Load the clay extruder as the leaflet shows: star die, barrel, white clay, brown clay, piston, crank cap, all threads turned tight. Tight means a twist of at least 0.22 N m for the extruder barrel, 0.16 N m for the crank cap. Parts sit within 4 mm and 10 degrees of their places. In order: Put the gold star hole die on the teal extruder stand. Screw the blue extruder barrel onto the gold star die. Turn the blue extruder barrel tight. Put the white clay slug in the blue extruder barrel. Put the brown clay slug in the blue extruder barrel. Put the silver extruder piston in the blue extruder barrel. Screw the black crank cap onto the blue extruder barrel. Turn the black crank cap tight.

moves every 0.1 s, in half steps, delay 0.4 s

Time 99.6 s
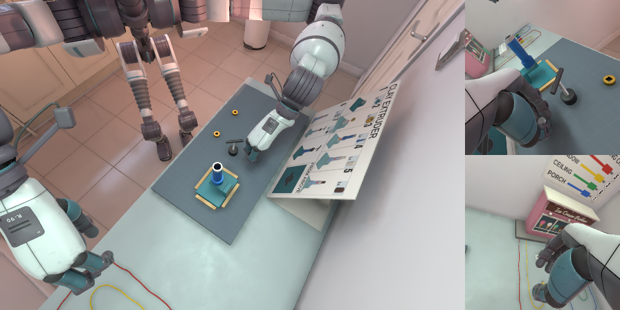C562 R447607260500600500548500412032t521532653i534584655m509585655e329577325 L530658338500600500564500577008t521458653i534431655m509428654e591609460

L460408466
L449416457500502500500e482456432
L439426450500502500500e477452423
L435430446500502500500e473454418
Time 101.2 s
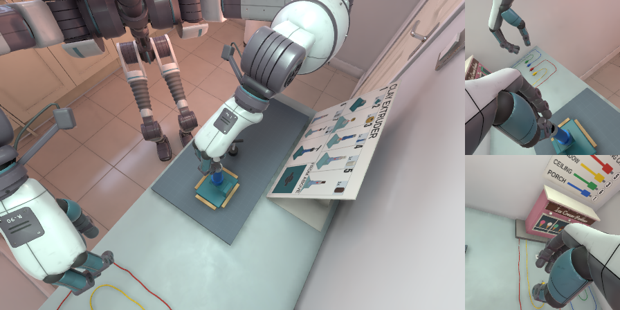C562 R447607260500600500548500412032t521532653i534584655m509585655e329577325 L499619311500600501567499575008t521458653i534431655m509428654e578587420

hold
L503504500
L503508500
L501512499
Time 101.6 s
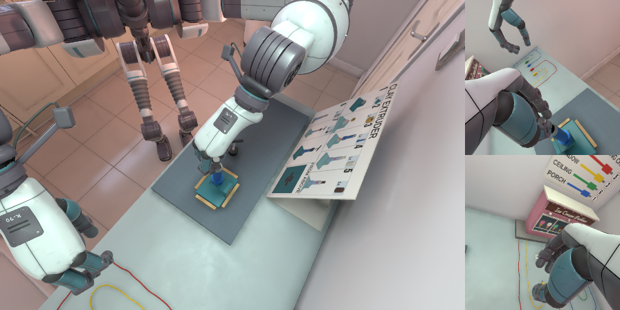C562 R446607260500600500548500412032t521532653i534584655m509585655e329577325 L498619311500600501567499575008t521458653i534431655m509428654e578587421

L501512499
L500510500
L501510501
L501510501
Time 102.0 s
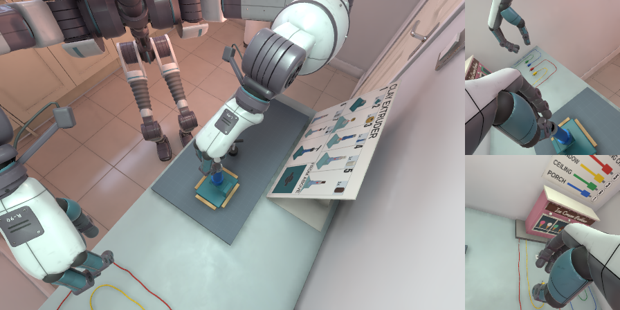C562 R446607260500600500548500412032t521532653i534584655m509585655e329577325 L499620311500600500567499575008t521458653i534431655m509428654e578588421

L500512500
L500510500
L500510500
L500510500
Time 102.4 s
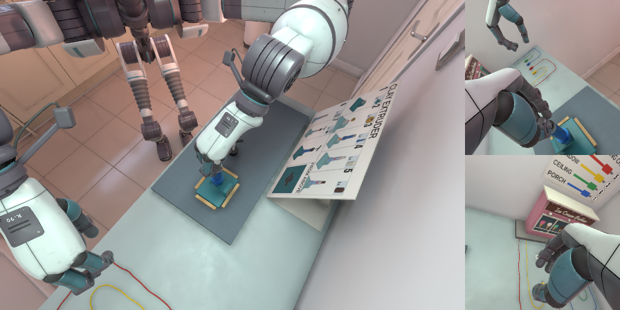C562 R446607260500600500548500412032t521532653i534584655m509585655e329577325 L499622311500600500567499575008t521458653i534431655m509428654e578589421

L500510500
L500508500
hold
hold
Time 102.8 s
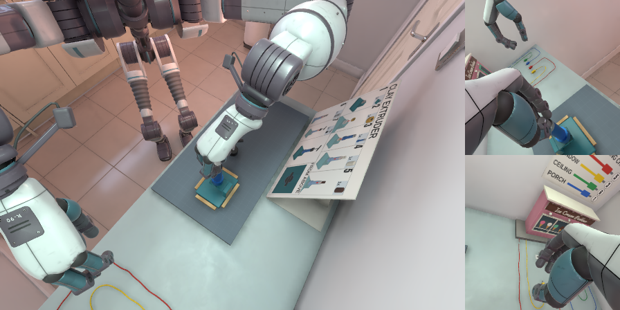C562 R446607260500600500548500412032t521532653i534584655m509585655e329577325 L499624311500600500567499575008t521458653i534431655m509428654e579590421

hold
Lt501496499i499503499m500502499
Lt500501500i500501500m500501500
Li500499500m500499500
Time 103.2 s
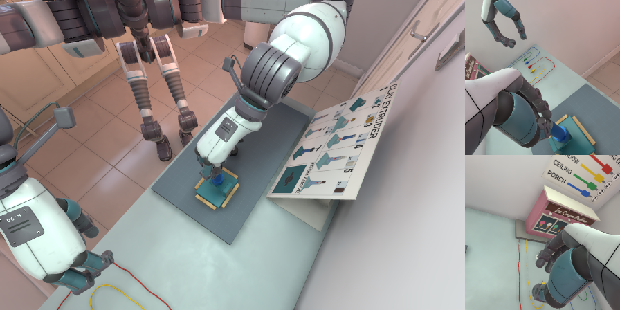C562 R446607260500600500548500412032t521532653i534584655m509585655e329577325 L499625311500600501567499575008t521458653i534431655m509428654e579591421

Li500499500
Lt500501500i500498500m500498500
Li500498500
Lt500504500i500496500m500496500
hold
Lt500502500i500495500
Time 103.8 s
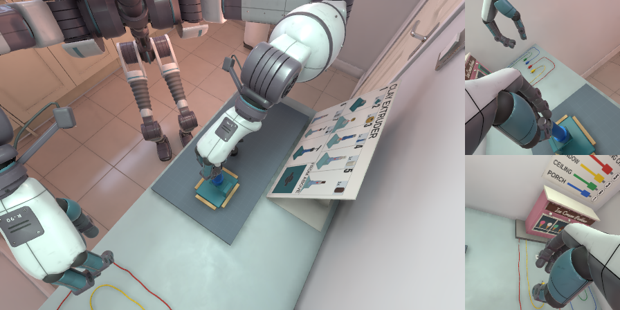C562 R446607260500600500548500412032t521532653i534584655m509585655e329577325 L499625311500600500567499575011t521460653i534430655m509427654e579591421

Lt500499500
hold
hold
L501478504500488500500t500502500i500497499m500496500
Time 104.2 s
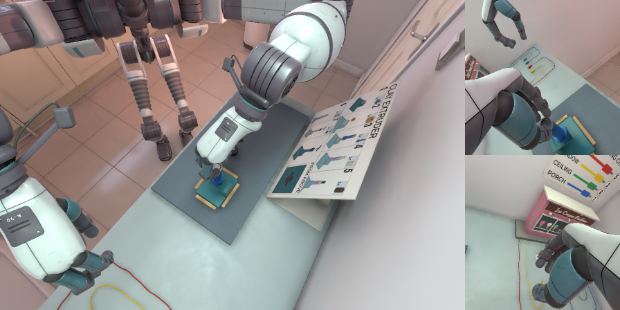C562 R446607260500600500548500412032t521532653i534584655m509585655e329577325 L499625311500600500567500575017t521463653i534426655m509424654e579591421

L505460511500474500500t500506500i500493499m500493500e502466523
L510456529499456501500t500510500i500490500m500490500e508458544
L515472549499444499500t500511500i500489500m500489500e514458561
L521490560499436499500t500510500i500490500m500490500
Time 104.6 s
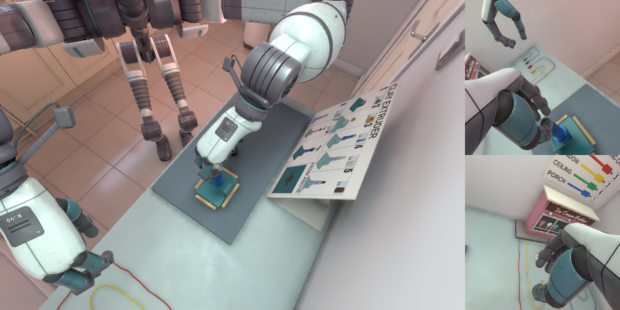C562 R446607260500600500548500412032t521532653i534584655m509585655e329577325 L499625311500600500567499575018t521462653i534423655m509423654e579591421

L522504562500434500500e518492557
L521518557500434500500e516508540
L519528553500436500500
L517536547500436500500
